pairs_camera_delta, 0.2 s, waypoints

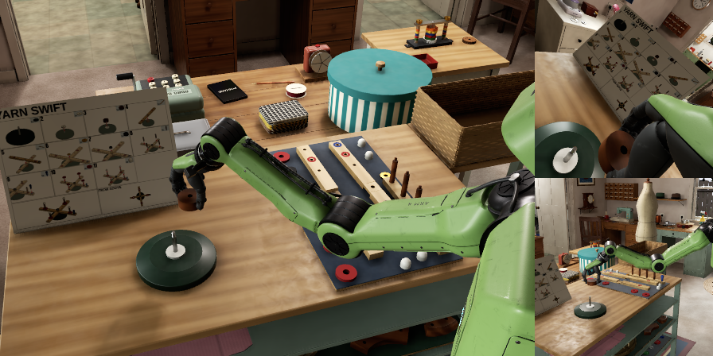R -168 42 1244, -1 80 60, -69 -44 57, 46, tips 16 16 124, 24 78 125, 6 76 125, -10 43 55. Base. Camera 947, 1 -80 -60

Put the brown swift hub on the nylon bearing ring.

position x=-1 y=-1 z=+0 grip=-15 thumb thumb_x=+2 thumb_y=+22 thumb_z=-4 index index_x=-1 index_y=-11 index_z=-1 middle middle_x=+0 middle_y=-10 middle_z=-2 ring ring_x=+0 ring_y=-1 ring_z=+1 | base forward=+0 left=+0 turn_left=+1.1
